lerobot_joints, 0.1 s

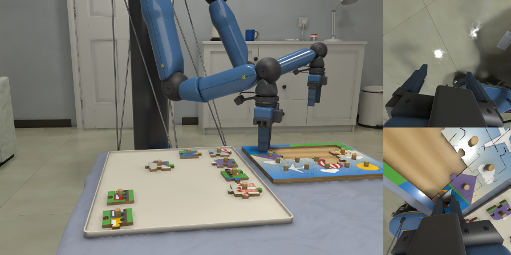R joints -1 7 101 0 -108 -6, 477 -209 26, 0 0 -100, 12 -99 0, 20. L joints 28 17 97 0 -113 -28, 473 428 72, 0 0 -100, 0 -100 0, 94. Torso joints 327. Base. Camera 810 -1152 322, -51 82 -24, 85 53 0
{"right_j1.pos": -1.0, "right_j2.pos": 7.3, "right_j3.pos": 100.8, "right_j4.pos": -0.2, "right_j5.pos": -107.9, "right_j6.pos": -5.9, "right_grip.pos": 22, "left_j1.pos": 28.3, "left_j2.pos": 16.8, "left_j3.pos": 96.5, "left_j4.pos": 0.0, "left_j5.pos": -113.3, "left_j6.pos": -28.4, "left_grip.pos": 100, "t1.pos": 326.8, "forward.pos": 0.0, "left.pos": 0.0, "turn_left.pos": 0.0}

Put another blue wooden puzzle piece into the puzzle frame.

{"right_j1.pos": -1.0, "right_j2.pos": 7.6, "right_j3.pos": 101.8, "right_j4.pos": -0.2, "right_j5.pos": -109.1, "right_j6.pos": -5.9, "right_grip.pos": 64, "left_j1.pos": 28.3, "left_j2.pos": 16.8, "left_j3.pos": 96.5, "left_j4.pos": 0.0, "left_j5.pos": -113.3, "left_j6.pos": -28.4, "left_grip.pos": 100, "t1.pos": 326.8, "forward.pos": 0.1, "left.pos": 0.1, "turn_left.pos": 0.0}
